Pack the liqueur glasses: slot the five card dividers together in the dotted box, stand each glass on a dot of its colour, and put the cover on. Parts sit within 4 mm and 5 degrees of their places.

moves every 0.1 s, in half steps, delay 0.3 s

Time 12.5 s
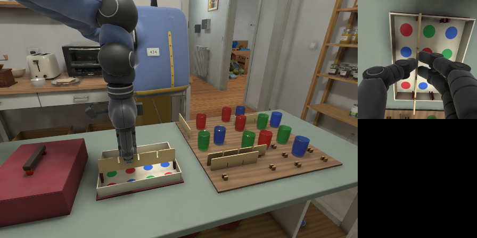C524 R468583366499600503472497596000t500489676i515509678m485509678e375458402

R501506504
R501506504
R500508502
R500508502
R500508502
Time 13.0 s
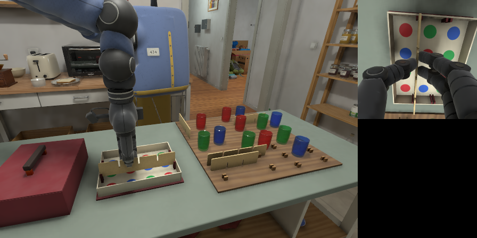C524 R468586366499600503472497596000t500489676i515509678m485509678e375459401

R501508504
R503508503
R502508501
R500506502
R500506502
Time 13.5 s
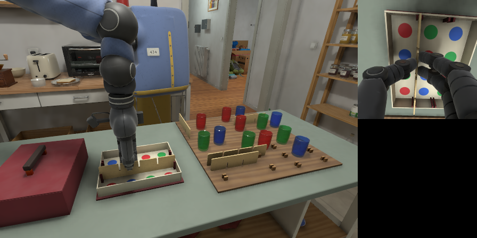C524 R468589366499600503472497596000t500489676i515509678m485509678e375461400

hold
R501496504
hold
hold
hold
hold
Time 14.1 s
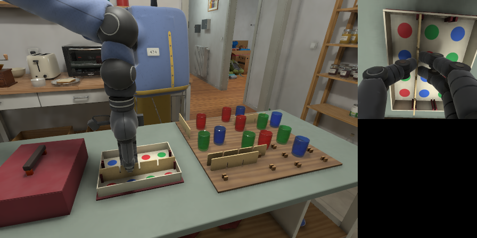C524 R468591366499600503472497596000t500489676i515509678m485509678e375462400

hold
R502498501t500508497i500493497m500493497
Rt500502499i500498499m500498499
Rt500499500i500501500m500501500
R501500504t500498500i500503500m500502500
Rt500497500i500504500m500504500
Rt500495500i500506500m500506500
Rt500494500m500506500
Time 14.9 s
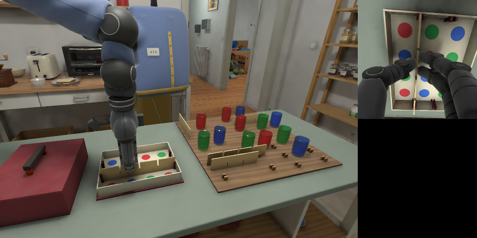C524 R468591366499600503472497596001t500488676i515511678m485511678e376462400

R500492502i500504500
R502476501t500489500i500511500m500511500
R509454504t500482500i500519500m500518500
R528432514t500476500i500525500m500525500
R551424523t500481500i500520500m500520500
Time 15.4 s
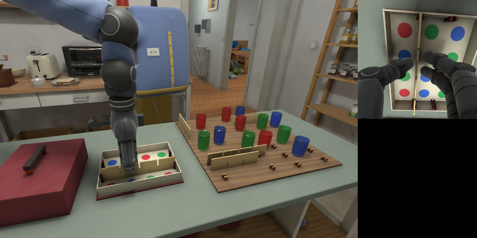C524 R468590366499600503472497596014t500481676i515517678m485517678e376462400

R577444531e558468494
R595472535t500495500e577478486
R601490538500500500500e584490482
R602498540e584498482
R604498541498500499500e587500484
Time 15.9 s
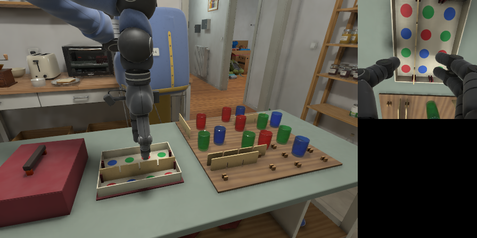C524 R481575371499600503472497596065t500455677i515543678m485543678e382454401

R604496539e587502486
R604496539e588502489
R602498542e588506491
R604496541500500498500e589506495
R604498539e590506499
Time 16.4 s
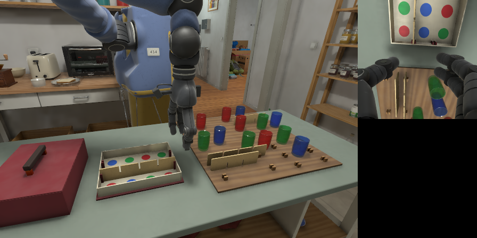C524 R509575381499600502472498596067t500454677i515544678m485544678e407451397

R602498540e589508502
R602498540498500499500e592508505
R602498540e593508509
R602498540e593512513
R602500540e592514515
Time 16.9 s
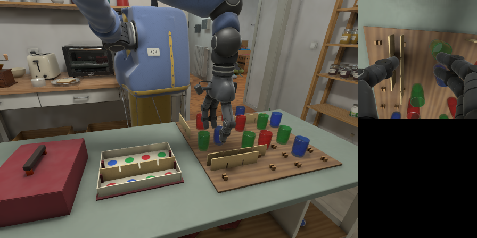C524 R537575391499600502472498596067t500454677i515544678m485544678e433452397

R595502537498500499500e586514517
R572504528e565514513
R543508518e539516507
R519506510e515512501
R505500503500500498500e501506498
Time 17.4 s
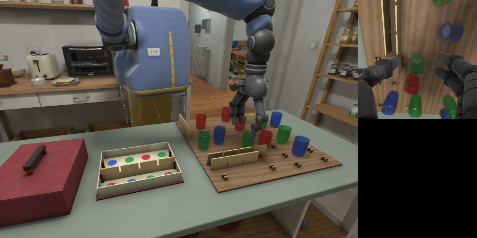C524 R564575401499600500472500596067t500454677i515544678m485544678e459453402

hold
hold
R500516502t500505500i500495500m500495500
R500534500500498500500t500512500i500488500m500488500
R500536500t500512500
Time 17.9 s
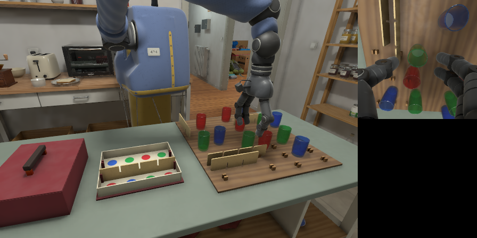C524 R568577402500600500472500596067t500454677i515544678m485544678e464455403

R500526502t500512500i500488500m500488500
R501512504t500512500i500488500m500488500
Rt500512500i500488500m500488500
R500496502t500502499i500499500m500499500
Rt500505497i500497498m500499498
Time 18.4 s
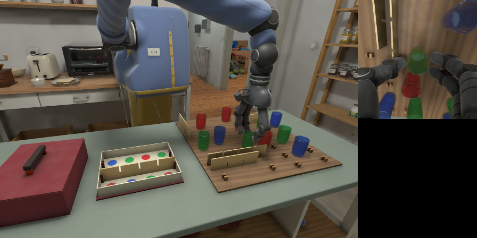C524 R567585402500600500471500596041t500468677i515531678m485531678e465459401

Rt500509496i500495497m500497498
Ri500493498m500495498
Rt500509498i500492498m500493499
hold
Ri500491498
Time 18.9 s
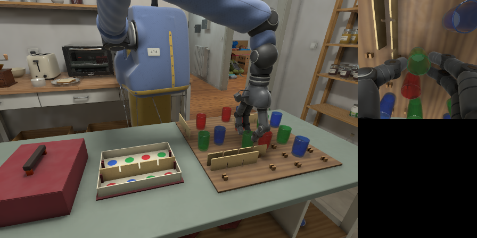C524 R567585402500600500471500596034t500472676i515529678m485528678e465460401

Rm500494498
R499492506
R497482513
R493480524
R488488538
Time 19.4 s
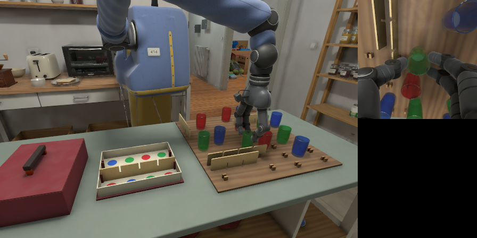C524 R567584402500600500471500596034t500472676i515528678m485527678e465460401

R487500542
R490506535
R495508524e500504498
hold
hold
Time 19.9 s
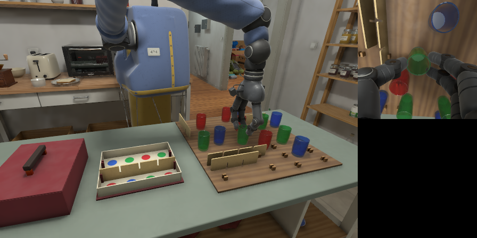C524 R565582409500600500471500596034t500471676i515528678m485527678e463458401

hold
hold
R500502502
R501506504
R501506504
R500504502
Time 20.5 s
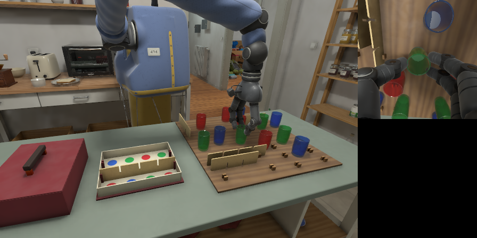C524 R564583411500600500471500596034t500471676i515528678m485527678e463458401

hold
R500498502
hold
hold
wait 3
Rt500507498i500494498m500496499
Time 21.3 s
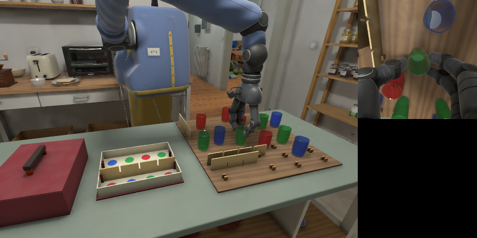C524 R564585411500600500471500596034t500471676i515528678m485527677e463459401

Rt500502500i500498500m500499500
R500500502t500499500i500501500m500501500
Rt500498500i500502500m500502500
Rt500497500i500503500m500503500
Rt500496500i500504500m500504500
R501498504t500491500i500508500m500509500
R501492504
R501480504
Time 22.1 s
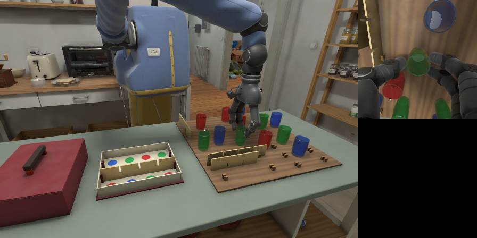C524 R564585411500600500471500596039t500469677i515531678m485530678e463459401

R500468502
R500466502
R501470504
hold
R502494501
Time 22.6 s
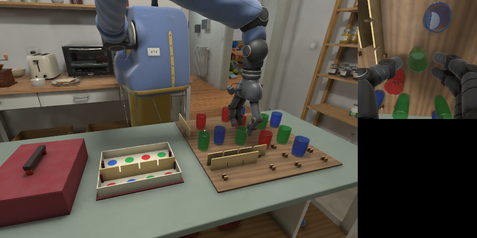C524 R564581411500600500471500596055t500460677i515538678m485538678e463457401

hold
R500498502
hold
hold
hold
R499498502
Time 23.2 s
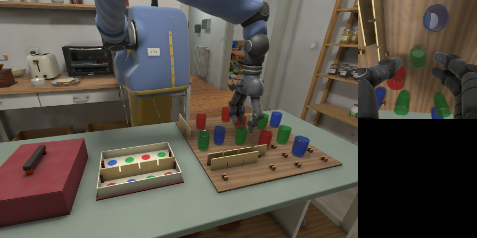C524 R564578411500600500471500596055t500460677i515538678m485538678e462455402

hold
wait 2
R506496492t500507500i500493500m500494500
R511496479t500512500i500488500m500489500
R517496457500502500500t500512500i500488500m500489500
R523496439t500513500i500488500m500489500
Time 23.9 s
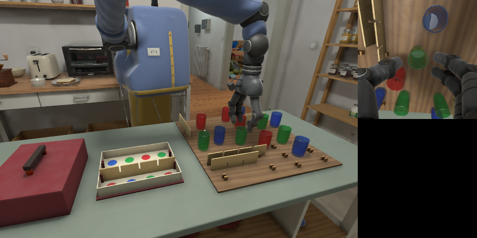C524 R564578411500600500471500596055t500460677i515538678m485538678e462455402

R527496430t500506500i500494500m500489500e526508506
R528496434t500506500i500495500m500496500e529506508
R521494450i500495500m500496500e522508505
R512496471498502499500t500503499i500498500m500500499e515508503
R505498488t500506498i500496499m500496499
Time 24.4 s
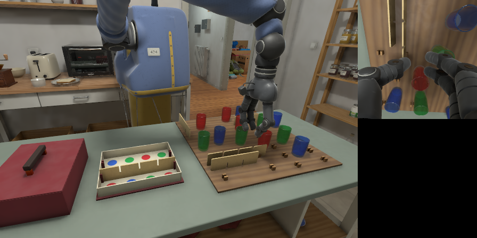C524 R570578396500600501472499596024t500476677i515523678m485522678e465456402

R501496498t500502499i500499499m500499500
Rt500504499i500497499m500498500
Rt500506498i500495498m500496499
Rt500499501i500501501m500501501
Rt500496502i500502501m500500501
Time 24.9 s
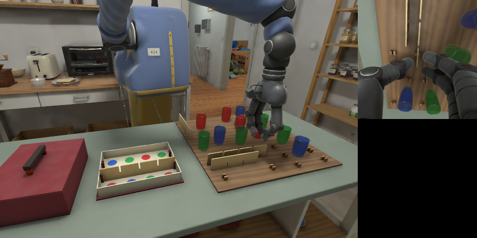C524 R572577390500600500473500596015t500482675i515519677m485519677e468457403

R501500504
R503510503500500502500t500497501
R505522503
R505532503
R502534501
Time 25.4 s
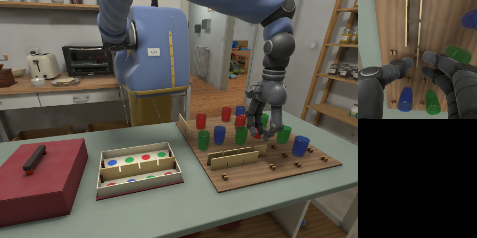C524 R572578390500600500473500596016t500480677i515519678m485519678e468457403

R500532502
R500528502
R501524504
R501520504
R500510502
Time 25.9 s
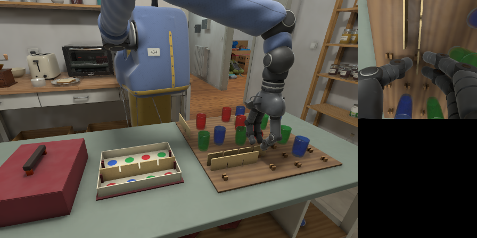C524 R572587390500600500473500596017t500480677i515519678m485519678e470462402

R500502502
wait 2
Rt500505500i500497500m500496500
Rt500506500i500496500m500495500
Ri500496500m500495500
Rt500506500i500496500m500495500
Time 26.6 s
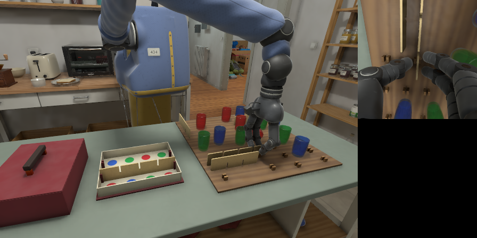C524 R572591390500600500473500596017t500480677i515519678m485519678e471465401

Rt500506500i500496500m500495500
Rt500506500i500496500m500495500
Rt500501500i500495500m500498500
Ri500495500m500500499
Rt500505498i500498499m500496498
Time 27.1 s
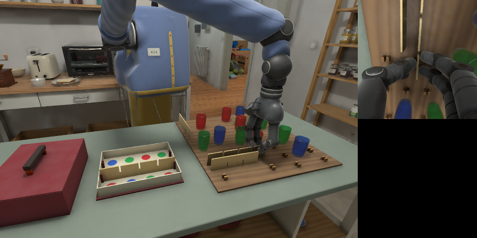C524 R573591390500600500473500596003t500488677i515514678m485512678e471465401

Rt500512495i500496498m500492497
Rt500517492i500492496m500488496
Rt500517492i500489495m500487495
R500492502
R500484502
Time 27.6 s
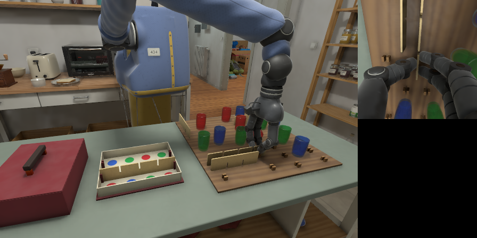C524 R572591390500600500473500596000t500490677i515511678m485511678e471465401

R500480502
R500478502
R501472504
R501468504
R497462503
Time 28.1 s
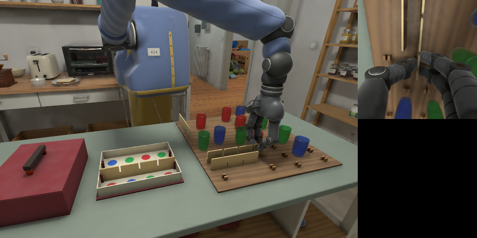C524 R572589390500600500473500596000t500491677i515511678m485511678e471464401

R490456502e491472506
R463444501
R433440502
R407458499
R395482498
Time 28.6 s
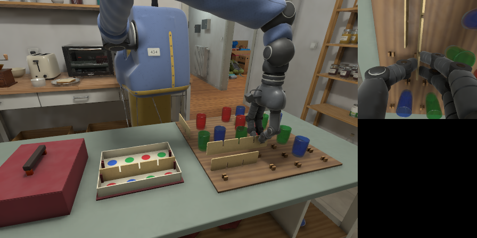C524 R571580390500600500473500596000t500491677i515511678m485511678e468458403

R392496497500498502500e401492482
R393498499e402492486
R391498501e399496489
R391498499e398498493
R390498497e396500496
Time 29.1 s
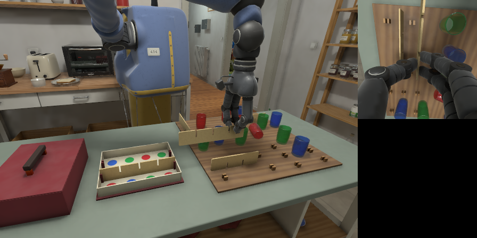C524 R547571389500600500472501596000t500491677i515511678m485511678e443451399

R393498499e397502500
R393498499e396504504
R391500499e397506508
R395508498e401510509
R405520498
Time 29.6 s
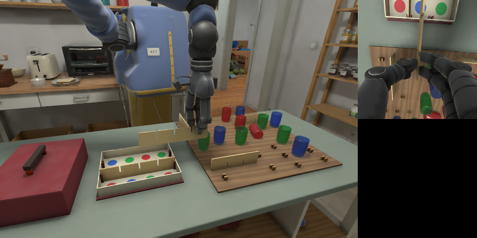C524 R517571388501600500472500596000t500491677i515511678m485511678e414449397

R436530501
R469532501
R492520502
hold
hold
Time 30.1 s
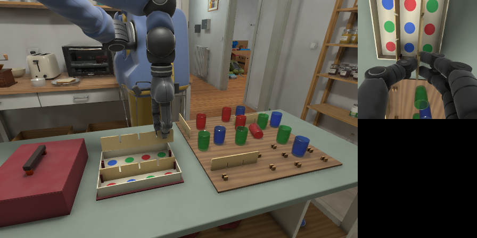C524 R491576387500600500472500596000t500491677i515511678m485511678e390453399

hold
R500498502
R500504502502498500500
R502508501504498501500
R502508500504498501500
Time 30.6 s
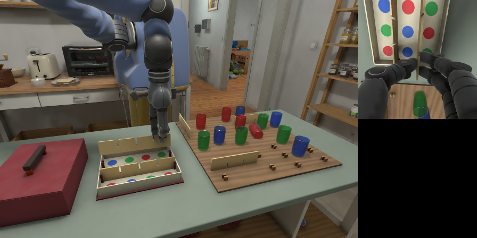C524 R489579387500600500472500596000t500491677i515511678m485511678e389454399

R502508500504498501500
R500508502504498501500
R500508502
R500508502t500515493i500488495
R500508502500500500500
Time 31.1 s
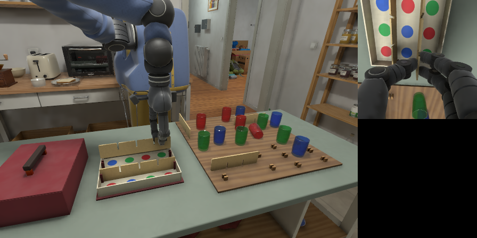C524 R489581386499600504471496595000t500491677i515511678m485511678e390456398

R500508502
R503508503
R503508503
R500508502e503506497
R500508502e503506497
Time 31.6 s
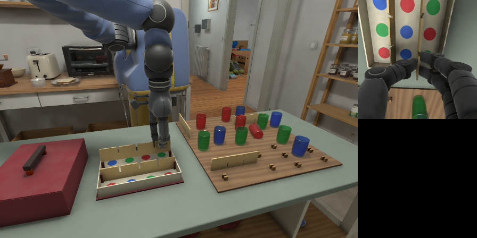C524 R489584386499600505470495595000t500491677i515511678m485511678e390458397

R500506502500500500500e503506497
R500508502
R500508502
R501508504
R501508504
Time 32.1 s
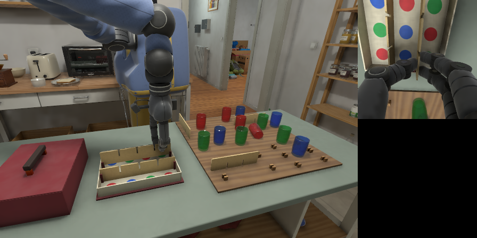C524 R489587386499600505470495595000t500491677i515511678m485511678e391459396

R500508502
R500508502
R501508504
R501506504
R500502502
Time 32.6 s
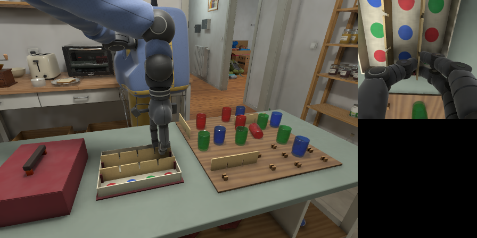C524 R489590386499600505470495595000t500491677i515511678m485511678e392461395

R500498502
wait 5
R500496502t500510495i500491496m500491497
Rt500503499i500497499m500497499
Rt500499500i500501500m500501500
Rt500498500i500502500m500502500
Rt500497500i500504500m500504500
Rt500495500i500504500m500504500
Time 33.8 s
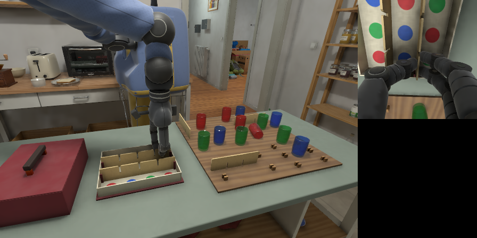C524 R489591386499600505470495595000t500490677i515511678m485511678e392462395

Rt500492500i500506500m500506500
Rt500494500i500503500m500503500
hold
R503488503t500498500i500501500m500502500
R503474503
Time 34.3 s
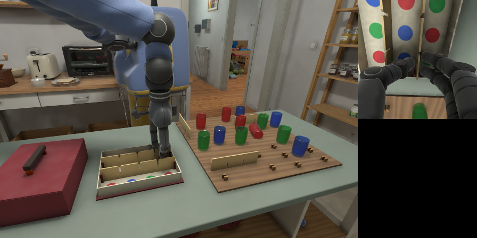C524 R489591386499600505470495595012t500483677i515517678m485517678e392462395

R511452502
R526432498
R550430494
R574450491498502500500e567472498
R589474487e585482494
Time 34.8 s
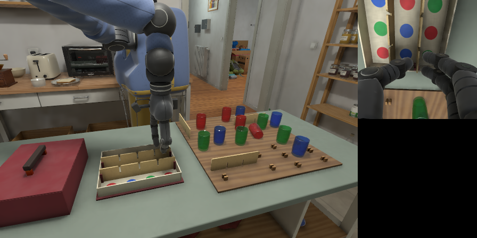C524 R491584386499600505470495595016t500480677i515519678m485519678e392459396

R597488485498502500500
R598496487498502499500
R598498487496502499500
R595498486496502499500
R598496487495502497500e591506501
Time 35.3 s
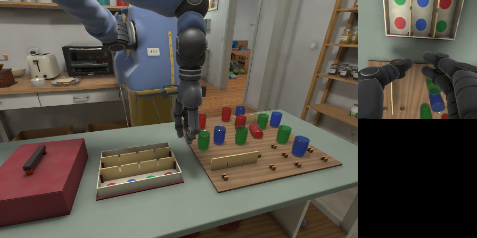C524 R513575382499600504471496596016t500480677i515519678m485519678e410453396

R596498488495502497500e589508504
R592500489496502499500e590512505
R578504490e575516505
R553508491e550516503
R526508496
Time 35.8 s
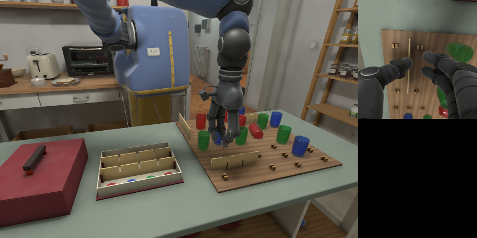C524 R539576378499600502473498596017t500480677i515519678m485519678e436454396

R508502500
R500498502498500499500
R501496504
hold
hold
